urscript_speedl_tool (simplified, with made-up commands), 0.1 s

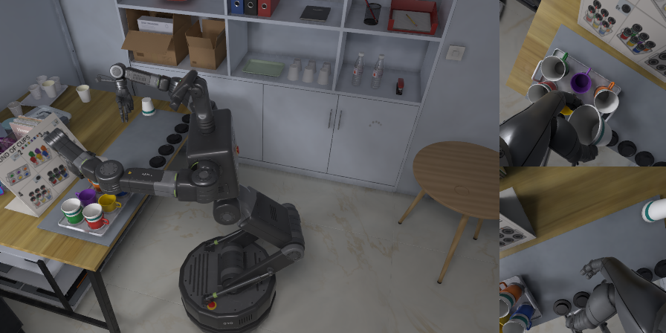R -647 1128 1662, 17 55 -81, -13 83 54, 78, tips 15 0 125, 24 93 126, 6 93 126, -10 41 66, -22 39 60. L -699 1120 1295, 48 58 66, 35 -82 46, 67, tips 15 -6 124, 24 -88 126, 6 -88 125, -10 -40 66, -22 -39 60. Base. Camera 2094, -1 66 75, 100 1 0

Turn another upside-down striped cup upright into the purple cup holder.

right: speedl(in_tool([-0.081, 0.159, -0.143, -0.63, -0.30, -0.19]), a=5)
right: rq_move(45)
right: set_thumb([0.000, 0.000, 0.000])
right: set_index([0.000, 0.000, 0.000])
right: set_middle([0.000, 0.000, 0.000])
right: set_ring([0.000, 0.000, 0.000])
right: set_little([0.000, 0.000, 0.000])
left: speedl(in_tool([-0.007, -0.030, -0.026, 0.72, -0.41, 0.36]), a=5)
left: rq_move(81)
left: set_thumb([0.000, 0.000, 0.000])
left: set_index([0.000, 0.000, 0.000])
left: set_middle([0.000, 0.000, 0.000])
left: set_ring([0.000, 0.000, 0.000])
left: set_little([0.000, 0.000, 0.000])
set_base([0.000, 0.000, 0.00])
